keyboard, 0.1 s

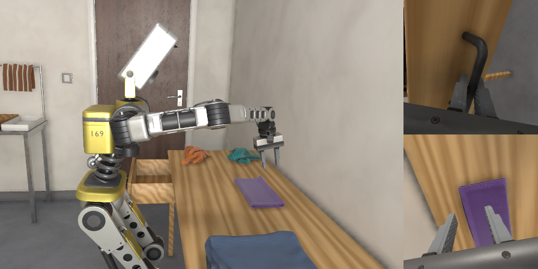R 302 402 1177, 21 98 3, -97 21 -15, 45. L -401 697 1616, 80 57 20, -56 82 -10, 12. Base. Camera 1363, 1 24 97, 100 -5 0

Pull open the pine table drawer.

L> a2 x12
